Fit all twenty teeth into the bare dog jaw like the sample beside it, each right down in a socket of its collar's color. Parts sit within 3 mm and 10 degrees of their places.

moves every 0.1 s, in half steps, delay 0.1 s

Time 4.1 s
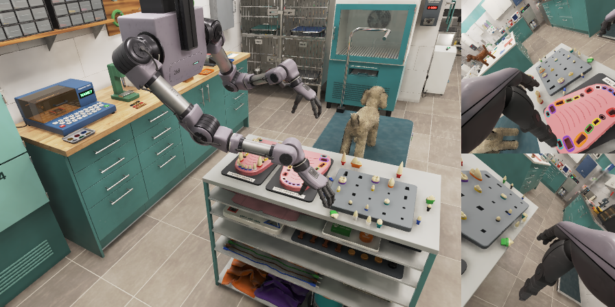C531 R571696487500600500586500449096t515488623i526605624m505606625r484606622l460602603e470629507 L580655590500600500414500551096t515512623i526395624m505394625r484394622l460398603e497632650

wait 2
R500502493498502497500
R498504484495506493500
R497508475493508490500
R496508466490510485500
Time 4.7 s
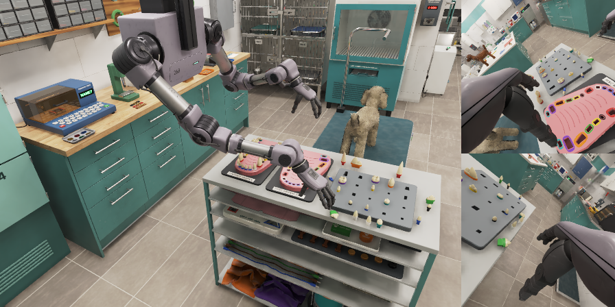C531 R571697484503600498585496447096t515488623i526605624m505606625r484606622l460602603e469629507 L580655590500600500414500551096t515512623i526395624m505394625r484394622l460398603e497632650

R493508456488514479500
R490508448484514474500
R486504439482514468500
R482498434483512466500
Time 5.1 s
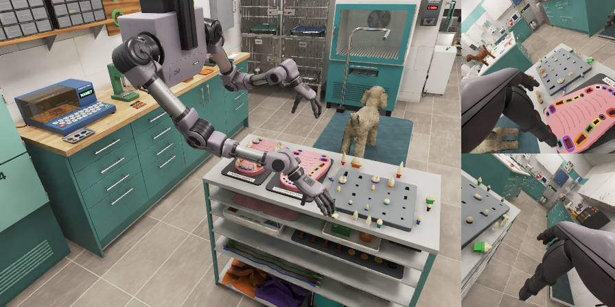C531 R570698474519597487577477440096t515488623i526605624m505606625r484606622l460602603e464633507 L580655590500600500414500551096t515512623i526395624m505394625r484394622l460398603e497632650

R477492433482510464500
R473484431481508462500
R469478432483504463500
R466472431486498463500
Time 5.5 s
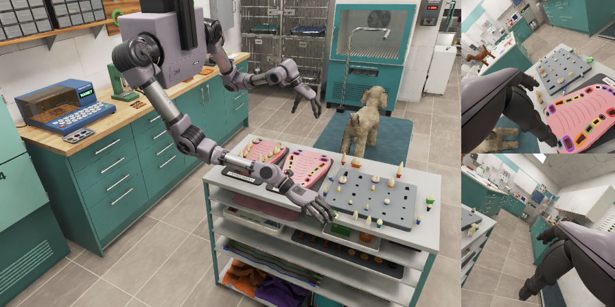C531 R566695458543586472563449441096t515488623i526605624m505606625r484606622l460602603e455638505 L580655590500600500414500551096t515512623i526395624m505394625r484394622l460398603e497632650

R463468438487492465500
R460466447490488468500
R457466457493482473500
R451470466497476478500e444514476
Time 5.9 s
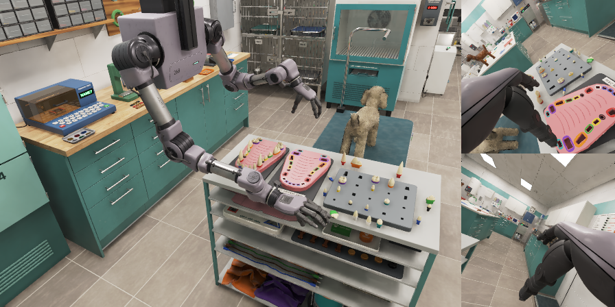C531 R558688445565570470552430450096t515488623i526605624m505606625r484606622l460602603e444642501 L580655590500600500414500551096t515512623i526395624m505394625r484394622l460398603e497632650

R445478475500470486500e443512479
R440488484505468494500e442508480
R436494489510468503500
R431502493512470514500
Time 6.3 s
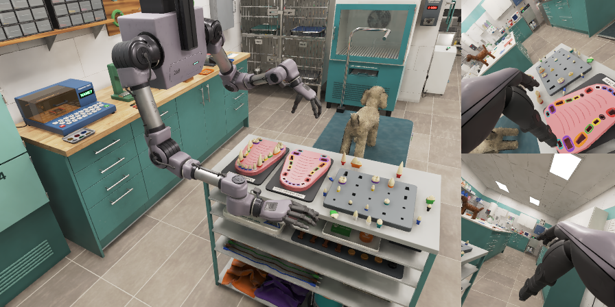C531 R546684441575565487556427461096t515488623i526605624m505606625r484606622l460602603e432645496 L580655590500600500414500551096t515512623i526395624m505394625r484394622l460398603e498632650

R424510493516474523500
R417516490518480529500
R411520485518488536500
R409518479519496540500
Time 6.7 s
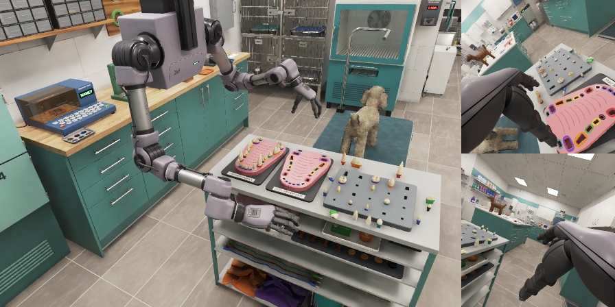C531 R528687440562578509575444465096t515488623i526605624m505606625r484606622l460602603e419645491 L580655590500600500414500551096t515512623i526395624m505394625r484394622l460398603e498632650

R404516472517504544500
R404510465514512544500
R406504464511520544500
R408496460507526541500
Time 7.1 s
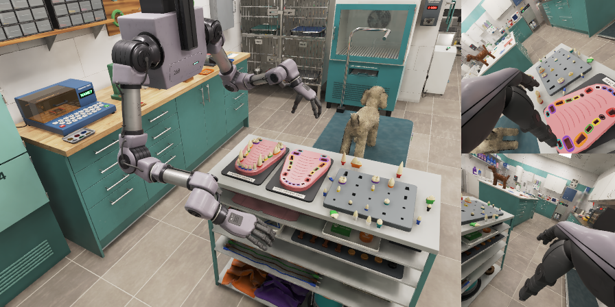C531 R506690434535592517586475456096t515488623i526605624m505606625r484606622l460602603e407643487 L580655590500600500414500551096t515512623i526395624m505394625r484394622l460398603e498632650

R414488458504532537500
R421484458499534530500
R428480461497534527500
R437474464495534523500
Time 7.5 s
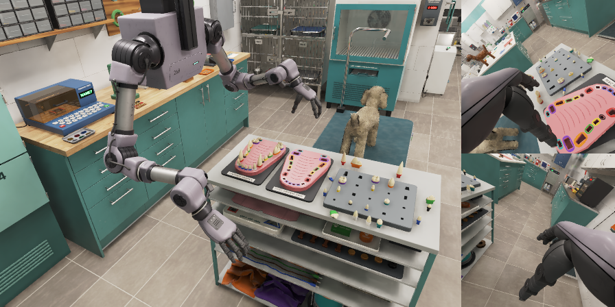C531 R487688425514598513577498436096t515488623i526605624m505606625r484606622l460602603e397640483 L580655590500600500414500551096t515512623i526395624m505394625r484394622l460398603e498632650

R446472465491532519500
R452472470490530514500
R458474476493526510500
R469478480492520506500
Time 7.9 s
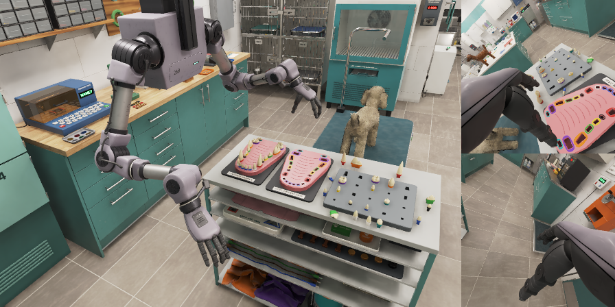C531 R474681417503600505559502419096t515488623i526605624m505606625r484606622l460602603e391637480 L580655590500600500414500551096t515512623i526395624m505394625r484394622l460398603e498632650

R477482485493516505500
R483486490495512503500
R491492494497506502500
R496498498498502501500
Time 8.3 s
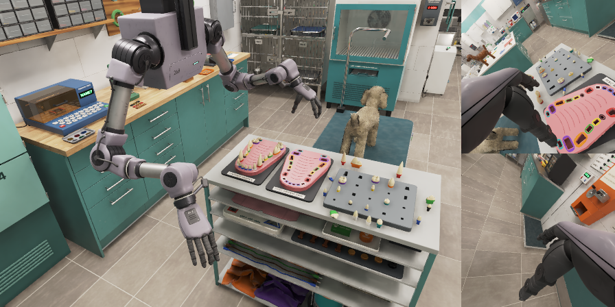C531 R469678414500600500550500413096t515488623i526605624m505606625r484606622l460602603e388636479 L580655590500600500414500551096t515512623i526395624m505394625r484394622l460398603e497632650

hold
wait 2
B500498505
B499494514
B499488525
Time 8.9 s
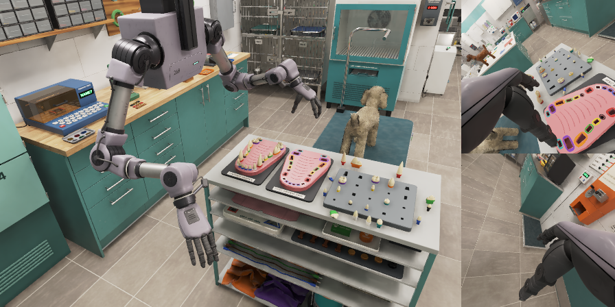C531 R470678414500600500550500413096t515488623i526605624m505606625r484606622l460602603e388636479 L580655590500600500414500551096t515512623i526395624m505394625r484394622l460398603e497632650

B499483535
B499479545
B498476553
B498472562
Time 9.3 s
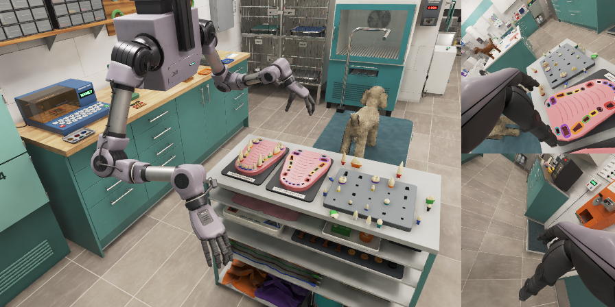C531 R481678412500600500558500419096t515488623i526605624m505606625r484606622l460602603e393636469 L573655599500600500409500542096t515512623i526395624m505394625r484394622l460398603e484632650

B498469568
B499466572
B499465575
B499464580
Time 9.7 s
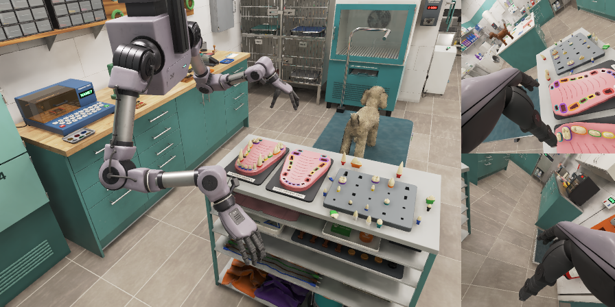C531 R503678413500600500573500432096t515488623i526605624m505606625r484606622l460602603e406636451 L556655614500600500403500523096t515512623i526395624m505394625r484394622l460398603e459632647

B498464578
B498464578
B499466574
B499467572
